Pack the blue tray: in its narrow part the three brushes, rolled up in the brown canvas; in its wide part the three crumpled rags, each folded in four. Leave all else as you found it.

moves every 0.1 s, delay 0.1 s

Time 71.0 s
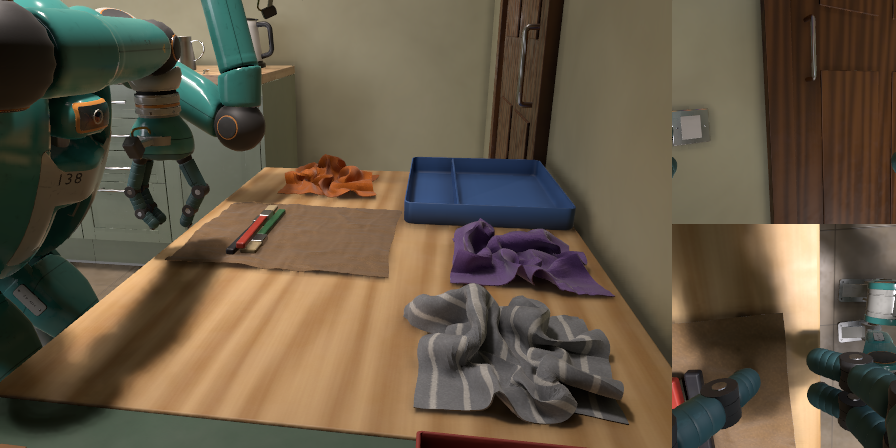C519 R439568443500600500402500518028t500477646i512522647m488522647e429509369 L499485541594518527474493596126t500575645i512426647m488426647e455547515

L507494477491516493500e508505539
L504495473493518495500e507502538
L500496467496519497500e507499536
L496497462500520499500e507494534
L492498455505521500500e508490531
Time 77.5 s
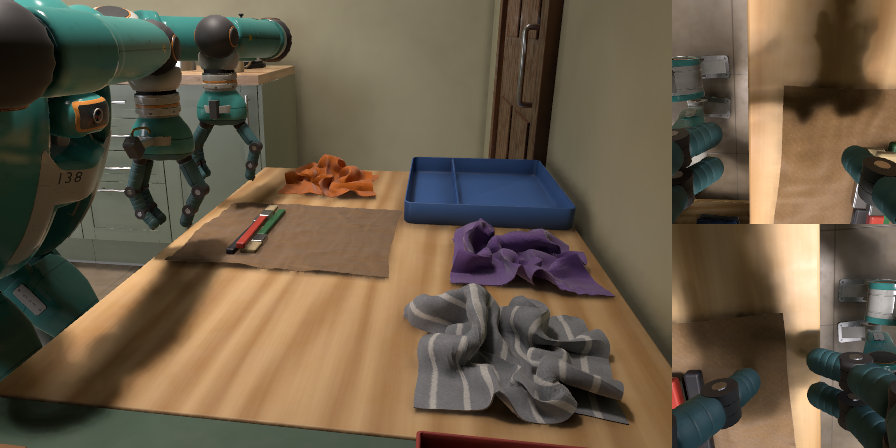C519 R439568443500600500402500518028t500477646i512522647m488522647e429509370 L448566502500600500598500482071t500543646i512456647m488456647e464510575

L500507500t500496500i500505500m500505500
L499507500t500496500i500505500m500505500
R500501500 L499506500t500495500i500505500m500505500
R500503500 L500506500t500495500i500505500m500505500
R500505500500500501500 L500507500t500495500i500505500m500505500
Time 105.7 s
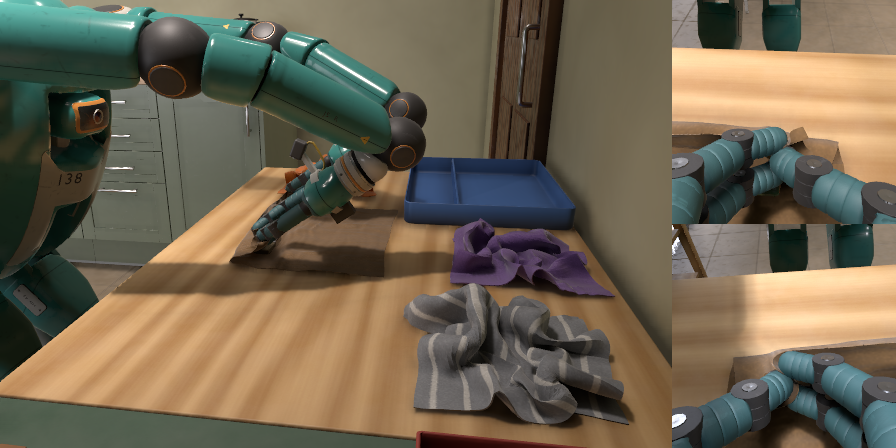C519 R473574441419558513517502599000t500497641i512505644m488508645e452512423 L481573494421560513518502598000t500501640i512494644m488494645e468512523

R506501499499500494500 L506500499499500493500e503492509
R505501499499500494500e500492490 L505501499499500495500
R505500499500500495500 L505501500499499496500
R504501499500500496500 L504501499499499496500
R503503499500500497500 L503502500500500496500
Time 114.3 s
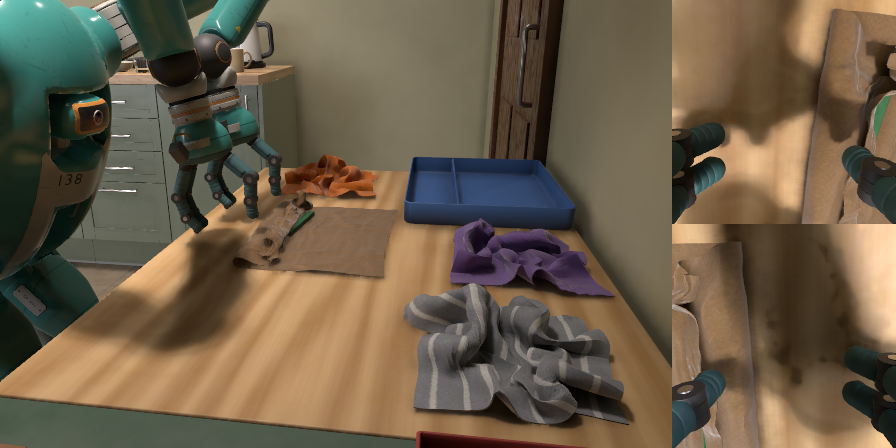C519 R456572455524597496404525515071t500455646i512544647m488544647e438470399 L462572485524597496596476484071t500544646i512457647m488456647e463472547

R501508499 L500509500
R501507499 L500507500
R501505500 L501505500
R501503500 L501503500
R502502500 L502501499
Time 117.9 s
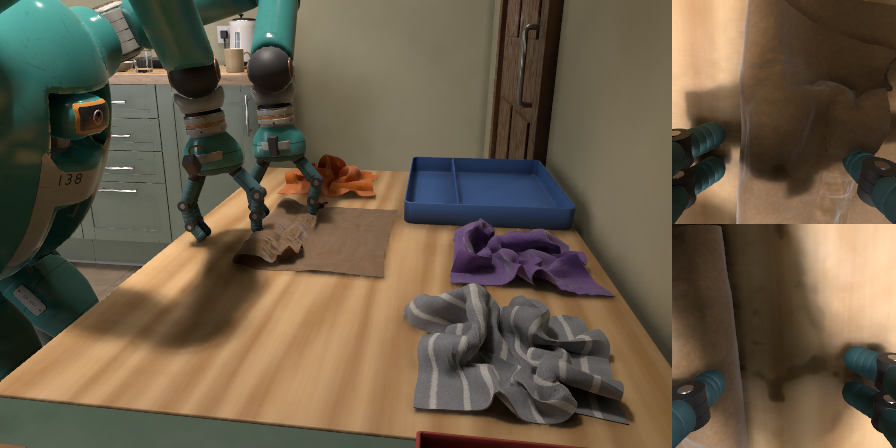C519 R457577456514599498402514516071t500455646i512544647m488544647e440474399 L477578483507600499598493484071t500544646i512457647m488456647e467481547

hold
R500501500 L500500500
hold
hold
Rt500499500
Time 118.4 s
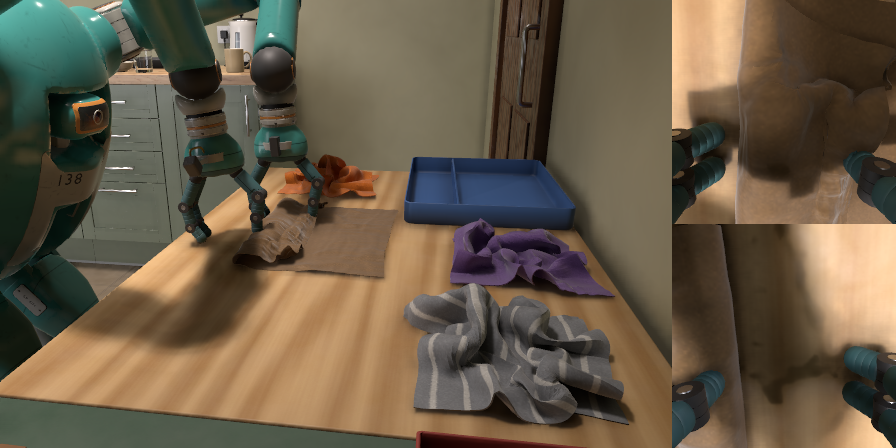C519 R457577456514599498402514516071t500455646i512544647m488544647e440474399 L477578483506600499598494484071t500544646i512457647m488456647e467481547

hold
hold
hold
R502496499
R504492498500500501500
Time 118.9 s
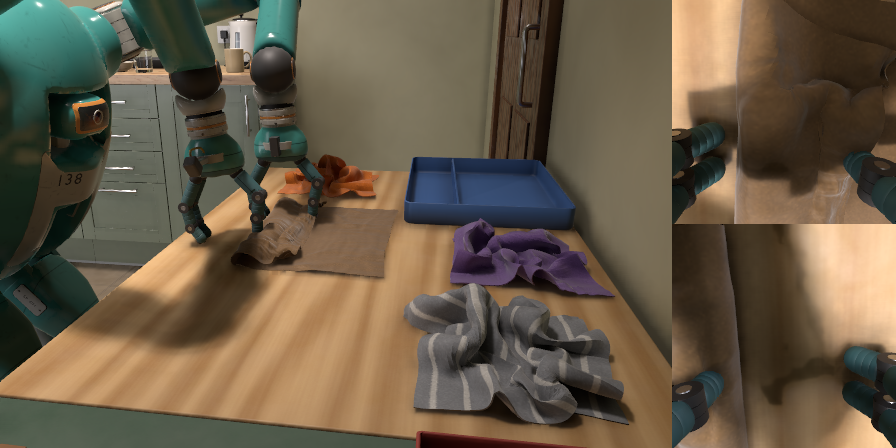C519 R457577456514599498402514516072t500455646i512544647m488544647e440474399 L477578483506600499598494484071t500544646i512457647m488456647e467481547

R506492498 L501500500500500501500
R507495498501500502500
R509497498e499500499
R511499497500500502500 L500500500500500501500
R513501497500500502500
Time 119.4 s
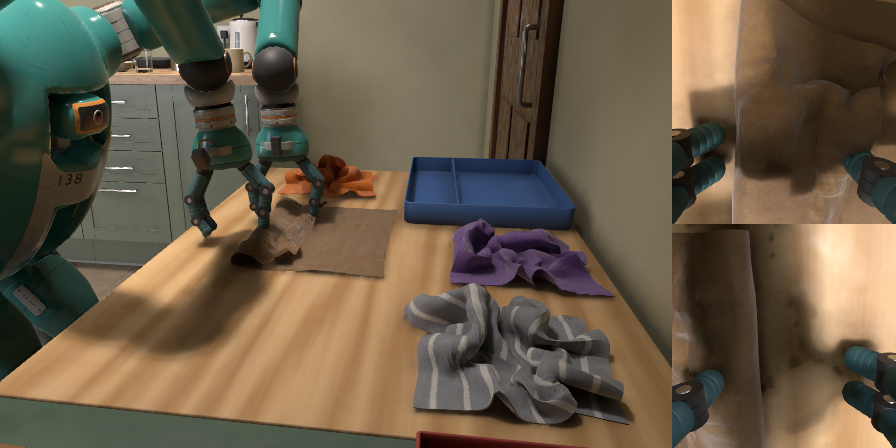C519 R460574455511599499402511516072t500454646i512544647m488544647e439473397 L478578483505600499599495484071t500544646i512457647m488456647e467482547

R515502497
R516501496500500502500 L501500500501500501500
R515501496500500502500
R512501497501500502500
R510501498 L500500500500500501500
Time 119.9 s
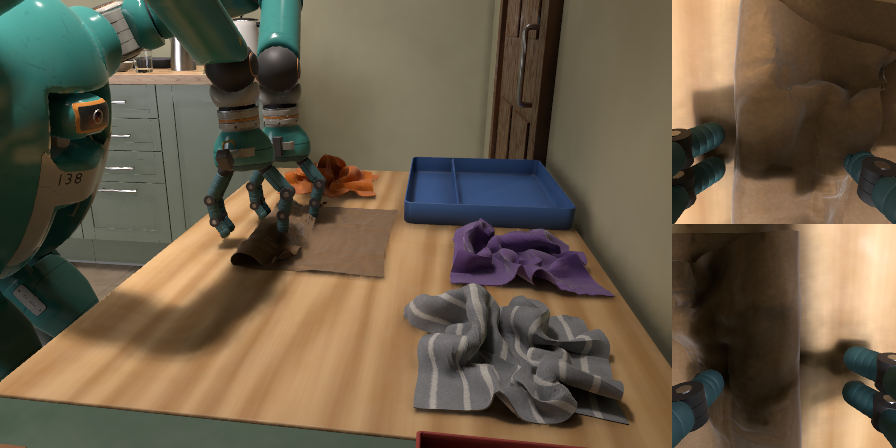C519 R468575453507600499402507516072t500454646i512544647m488544647e440476396 L478578483503600500599497484071t500544646i512457647m488456647e467482547

R507502499500500502500
R504503500500500502500 L500501500
R504504500500500502500e502501503 L501501500500500501500
R503504500500500502500 L500502500
R503505500 L500502500500500501500
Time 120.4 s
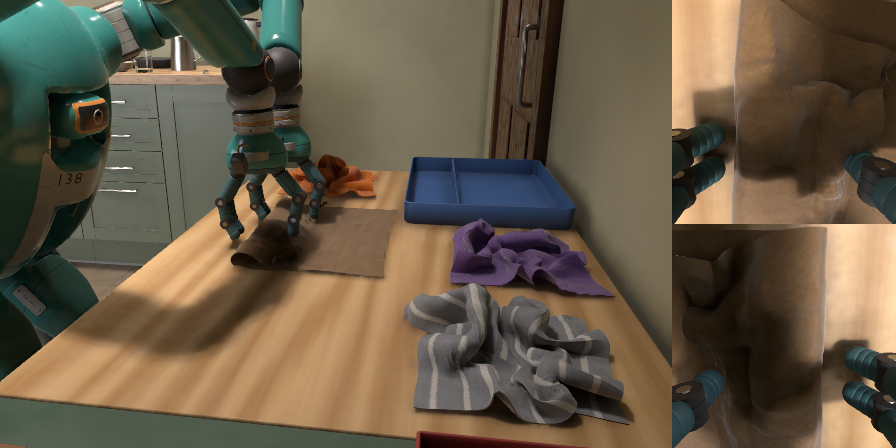C519 R471576452504600499401504516072t500454646i512544647m488544647e441478396 L478579483502600500599498484071t500544646i512457647m488456647e467483547

R502506499501500502500
R502507499501500502500 L501501500500500501500
R502506500500500502500
R501504501500500501500 L500501500
hold
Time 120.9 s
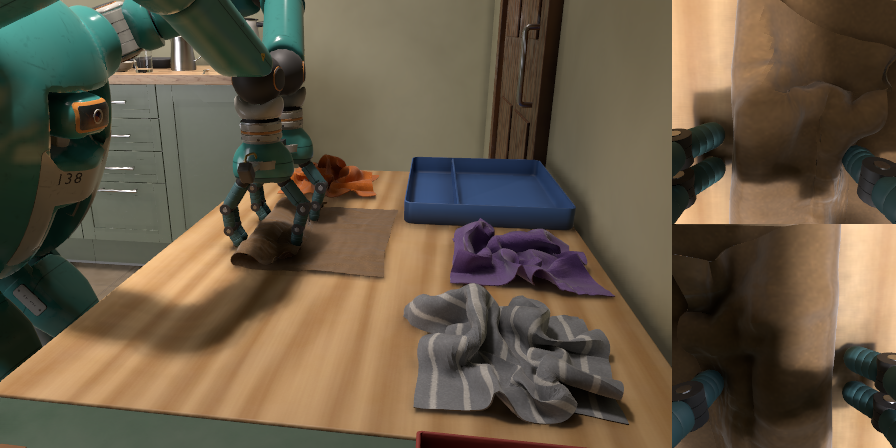C519 R473579452500600500401500516072t500454646i512544647m488544647e442481397 L478579483500600500599500484071t500544646i512457647m488456647e467484547

hold
hold
Rt500502500i500499500m500499500 L501501500t500498500i500502500m500502500
R501500499t500505500i500496500m500496500 Lt500494500i500504500m500504500
Ri500495500m500495500 L501500499t500500499i500501500m500501500
R501500500t500501500i500499500m500499500 L501500499t500496500i500504500m500504500
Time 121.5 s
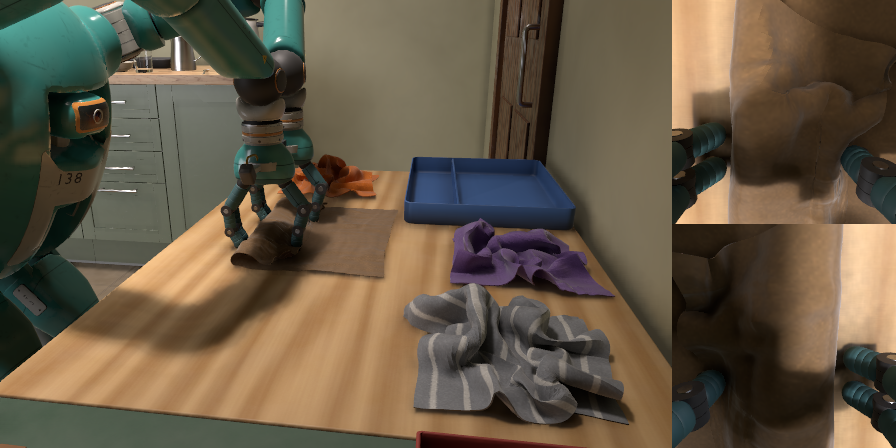C519 R473580452500600500401500516069t500456646i512543647m488543647e443482397 L478580483500600500599500484067t500542646i512458647m488458647e467484547

Rt500505500i500496500m500496500 L501500500t500499500i500502500m500503500
Rt500502500i500499500m500499500 Lt500496500i500502500
Rt500505499i500496499m500496499 Lt500493499i500505499m500505499
Rt500501500i500499500m500499500 Lt500490498i500508499m500507499
Rt500505500i500496500m500496500 L501500500t500491498i500508499m500507499
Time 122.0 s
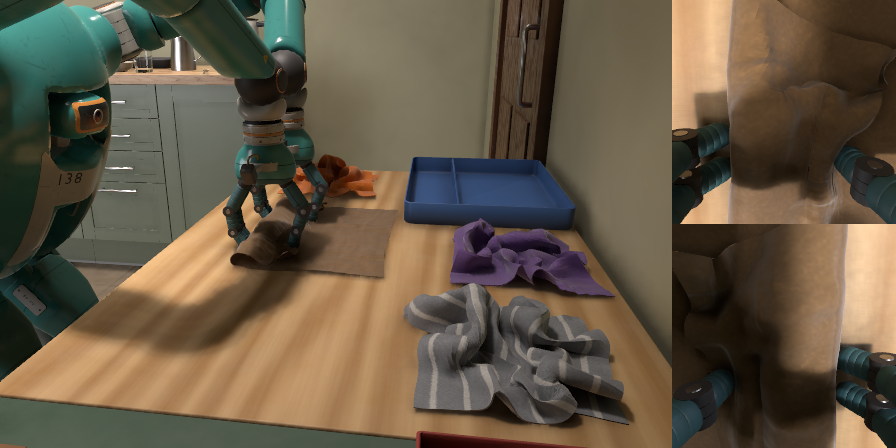C519 R473580452500600500401500516060t500461646i512539647m488538647e443482397 L479580483500600500599500484059t500538645i512462647m488462646e467484547

R501501500t500508499i500494499m500494499 Lt500494500i500506500m500506500
Rt500509498i500493499m500493499
R500500500t500506499
Ri500496500m500497500 Li500502500m500502500
Rt500501500i500497500m500499500 Lt500501500i500500501m500501500
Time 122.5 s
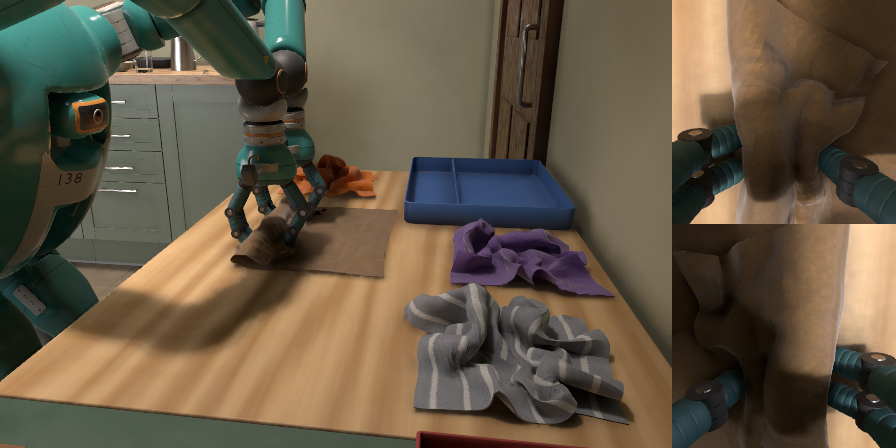C519 R473580452500600500401500516046t500469644i512533646m488532646e443482397 L479580483500600500599500484042t500528645i512470646m488469646e468484547

Rt500498501i500500501m500501501 Lt500504501i500497501m500499501
Rt500497501i500501501m500502501 L501500499t500506501i500496501m500497501
Rt500497501m500502501
R501500499 L500500500i500498500
Rt500501500i500499500m500499500 Lt500499500i500502500m500501500
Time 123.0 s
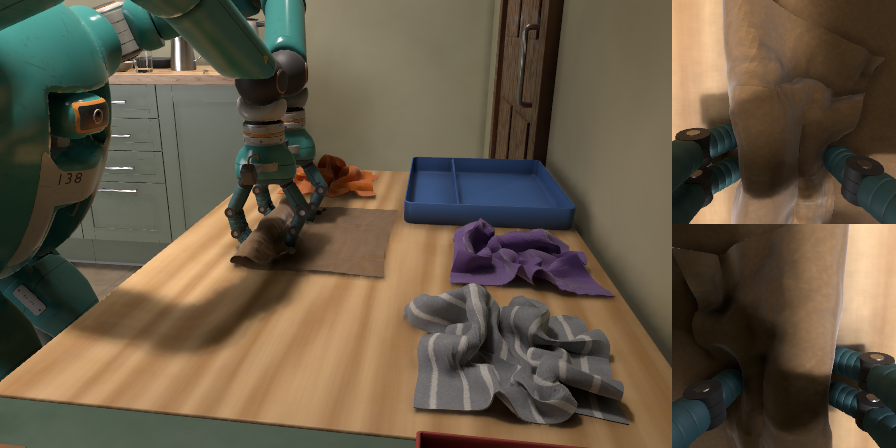C519 R473580452500600500401500516049t500467646i512533647m488533647e443482397 L479580482500600500599500484049t500533646i512467647m488467647e468484547

Rt500505499i500496499m500496499 Lt500494499i500505499m500504499
Rt500508499i500494499m500494499 Lt500491498i500507498m500507498
Rt500509498i500492499m500493499 L501500500t500491498i500507498m500507498
Rt500509498m500494499 Lt500493499i500506499m500506499
Ri500492499m500494499 Lm500506500
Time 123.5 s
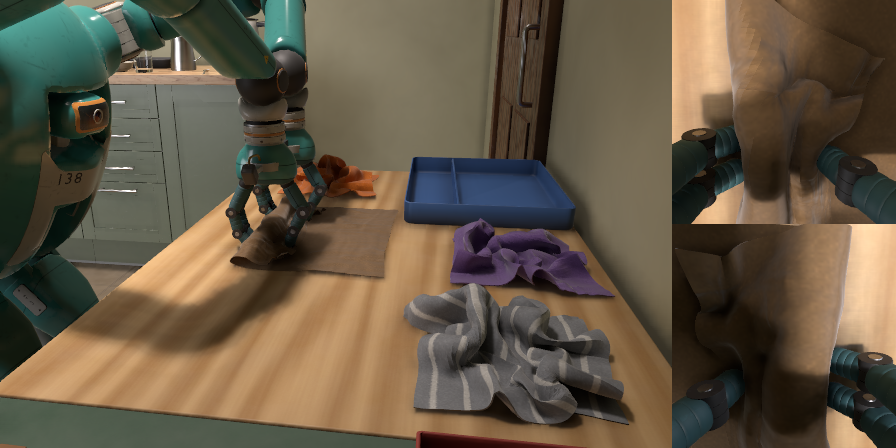C519 R474580452500600500401500516045t500469645i512532647m488530646e443482397 L479580483500600500599500483038t500527644i512473645m488471646e468484547

R500502500m500494499 Li500504500m500506500
Lt500495500i500504500m500507500
Rt500507499i500494499m500496499 Lt500495499
Rt500506499i500495499 Lt500496500m500505500
hold
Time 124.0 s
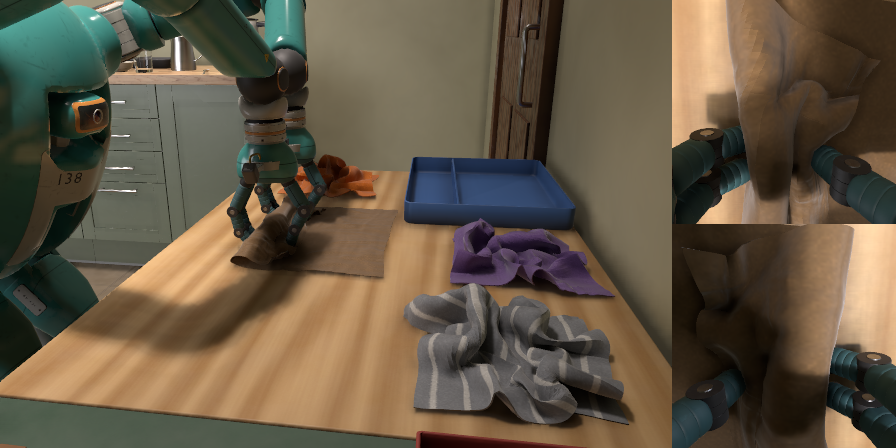C519 R474579452500600500401500516044t500469645i512531647m488529646e443482397 L479579483501600500599499483032t500524645i512477646m488474646e467484547

Rm500497500 Lt500498500i500502500m500504499
Li500501500
Lt500499500m500503499
Lm500503500
Lt500500501i500500501m500502500
Lt500497499i500503500m500505499
Lt500495499m500506499
Li500504499
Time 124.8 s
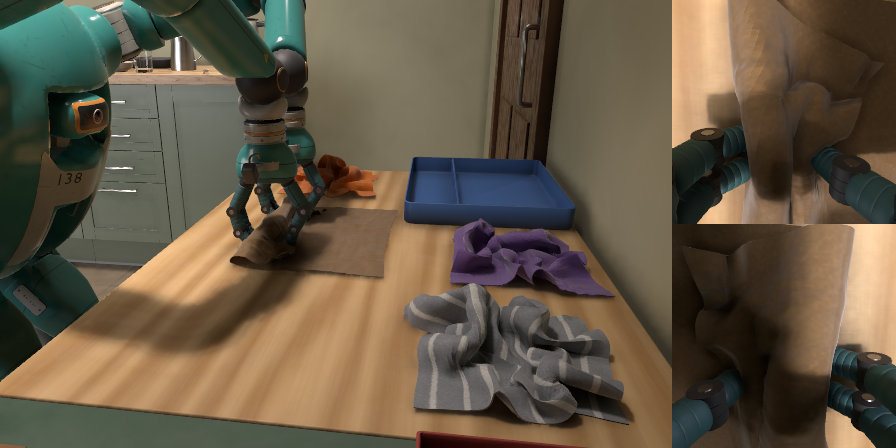C519 R474579452500600500401500516045t500469645i512531646m488530647e443482397 L479580483500600500599500483032t500524645i512477647m488474647e467484547

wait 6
R500501500501500505500 L501500499501500505500
R500499500501500509500 L502499499502500509500
R502498499501500512500 L503498499502500511500
R502498499502500513500 L502498500502500513500
R503497499503500515500 L502497500503500515500m500506499
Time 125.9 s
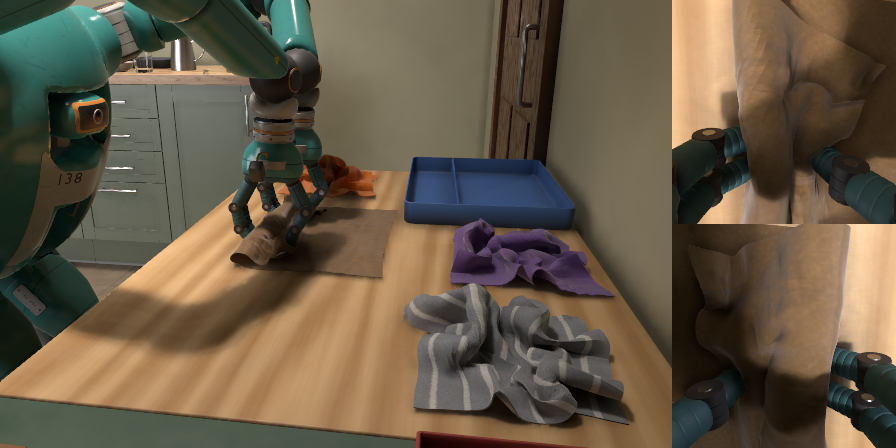C519 R474579452490599501402490516045t500469645i512531647m488530647e444485397 L480579482490599502598510484032t500524645i512477646m488474647e468487546

R503496499502500516500e507514509 L503497499503500516500
R504496500502500517500e508515513 L503497499503500516500t500495499m500506499e503516485
R503497500503500517500t500505499m500497499e509519514 L503497500503500516500t500495499i500503500
R503497500503500515500t500505499i500495499m500496499 L503497499502500515500m500506499
R503498500502500514500t500506499i500495499m500496499 L503499499502500514500t500495499i500504499m500506499
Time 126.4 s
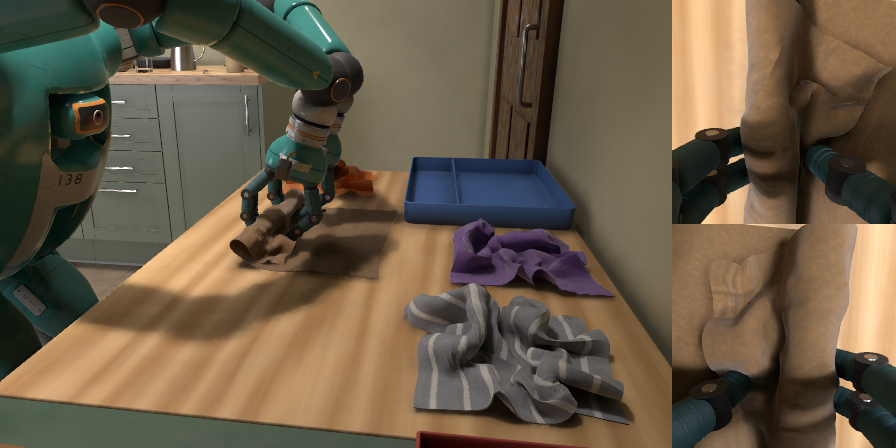C519 R475576452462592506409461515039t500472645i512529646m488528646e447493402 L480577482462592507591539485025t500521645i512479646m488477647e470496540

R503497500502500512500t500506499i500494499m500495499 L502499500502500512500t500496499i500505499m500506499
R502498500502500510500t500507499i500494499m500495499 L502499500502500510500t500495499i500505499m500506499
R501499500501500506500 L501500500501500506500t500495499i500504499m500506498
Rt500508498i500494499m500495499 Lt500495499i500504499m500506498
hold
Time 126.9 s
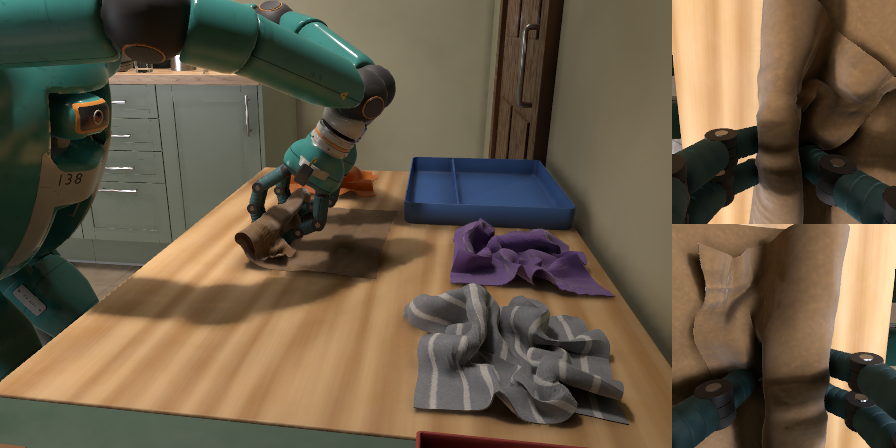C519 R476575451444582509419443513035t500474645i512526646m488525646e450501408 L481576482444582509581557486014t500515643i512485645m488482646e470504533

Lt500498500i500503500m500505499
Lt500500501i500502500m500504499
Lt500501501i500501500m500503500
Lt500502501
L499501500
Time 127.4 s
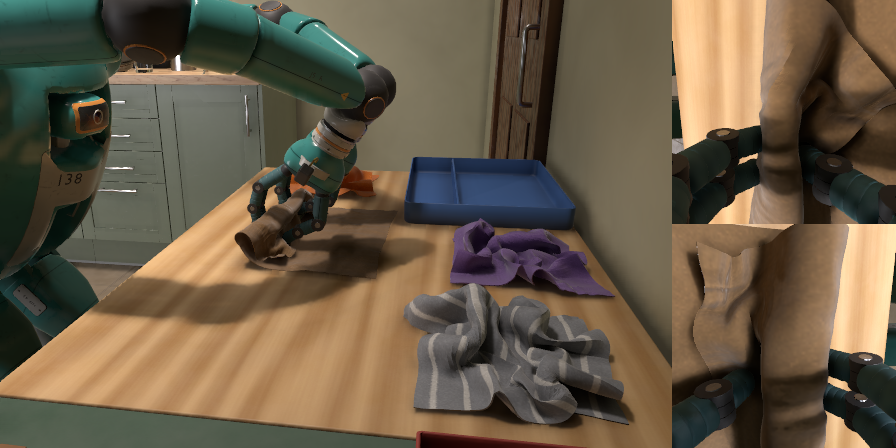C519 R476575452444582509419443513035t500474645i512526646m488525646e450501408 L481575482444582509581557486013t500513644i512485646m488482646e470504533

R498500500 L497501501t500502501i500500501m500502500 B502500500
R495500501 L495502501t500502501 B505500500
R493500501 L494502501t500502501 B507500500
R492500501 L492502502501500500500e500495505 B509500500
R490500502 L489502502e500493505 B511500500
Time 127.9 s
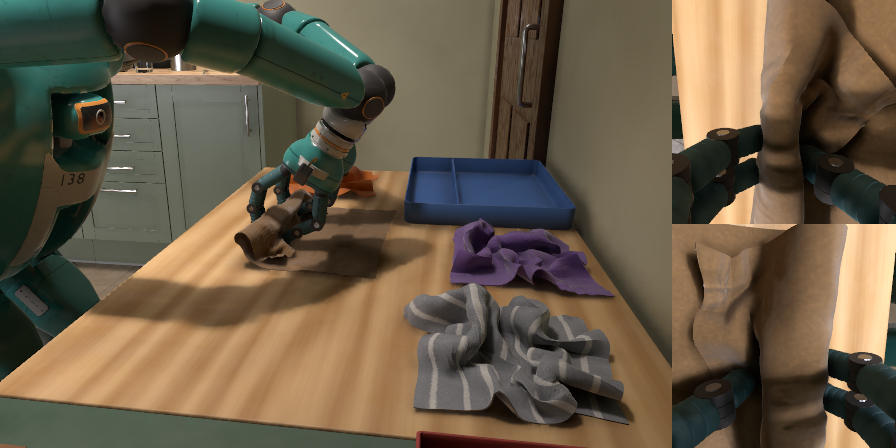C519 R475575452444583509419444513035t500474645i512526646m488525646e451500406 L481575482444582509581557486015t500514644i512484647m488482647e472503534

R488500502i500494499e498494494 L487502502 B512500500
R487500502e497491494 L486502503 B513500500
R485500502 L485502503 B514500500
R484500502 L484502503t500502501 B516500500
R484500502 L483502503 B516500500
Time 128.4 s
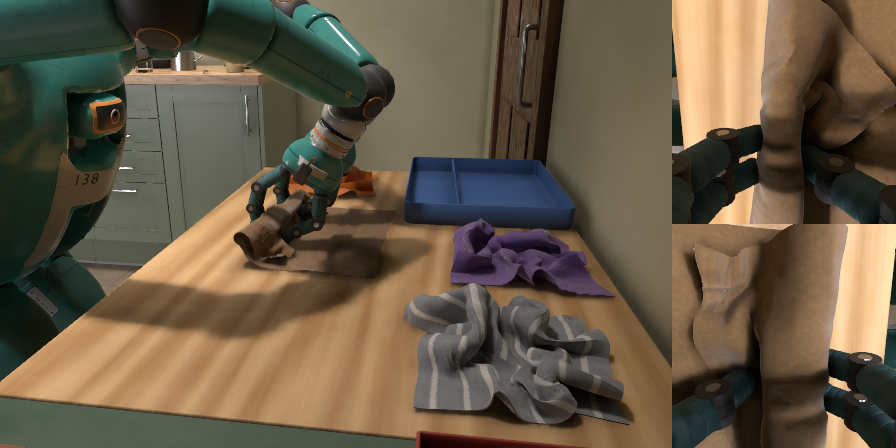C519 R475575452444583509418444514035t500474645i512526646m488525646e456497402 L481575482444583509581556486015t500515644i512484647m488481647e479500537

R485500502 L483502503 B516500500
R484499502 L483502504 B516500500
R484500502 L483502504 B515500500
R486500502 L485502503 B514500500
R487500502e498494497 L486502503 B513500500
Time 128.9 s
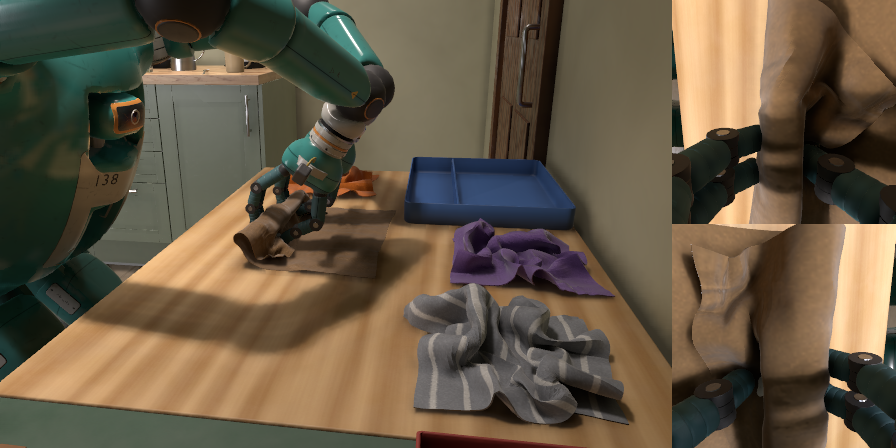C519 R475575452444583509419444513035t500474645i512526646m488525646e463495396 L481575482444583509581556486015t500515645i512484647m488481647e487498541

R488500502 L487502503e499494505 B512500500
R490499502 L489502502 B511500500
R491499501 L490502502 B509500500
R493500501 L493502502 B506500500
R496500501t500509498 L495502501 B504500500
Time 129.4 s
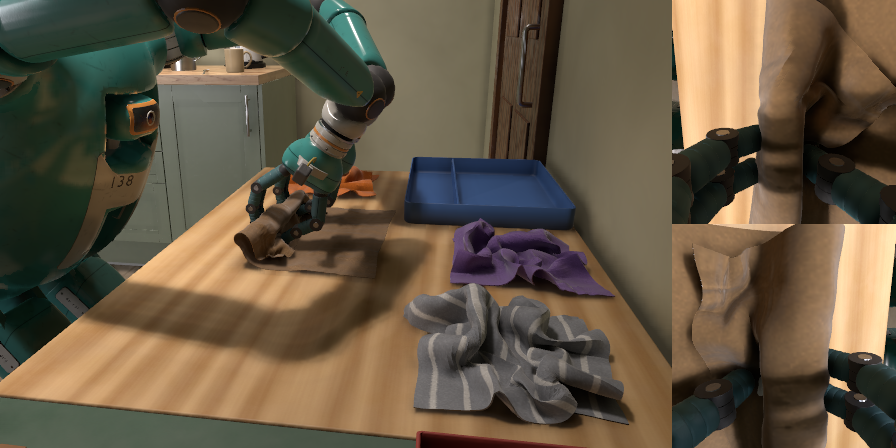C519 R475575452444583509419444514035t500473645i512526646m488525646e468493393 L481575482444582509581557486016t500515645i512484647m488481647e493496542

hold
R499500500 L498502501
Rm500495499
hold
hold
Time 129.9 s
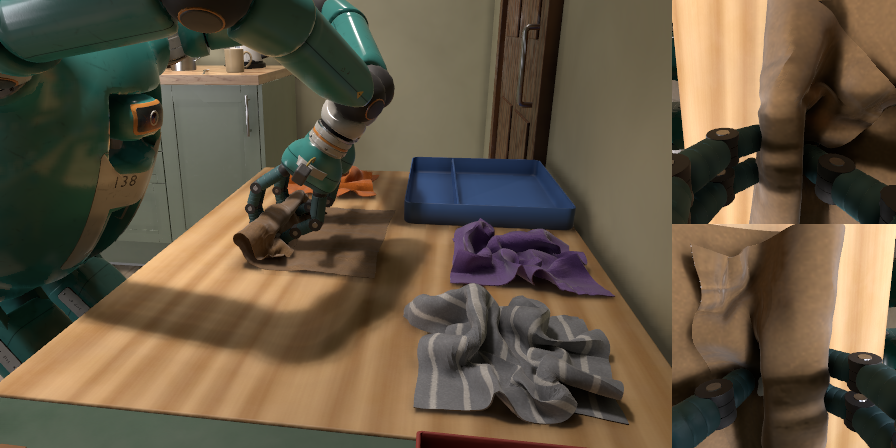C519 R475575452444583509419444513034t500474645i512526646m488525646e469493392 L480575482444582509581557486016t500515645i512484647m488481647e494496542

R501496500501500504500 L501496500501500504500
R502492500501500509500 L502492499501500509500
R503491500502500511500i500494499m500495499 L502492499502500511500i500500499
R503492500502500510500i500494499 L503493499502500510500t500501501
R503493499502500509500 L503493499502500509500t500501500i500499500
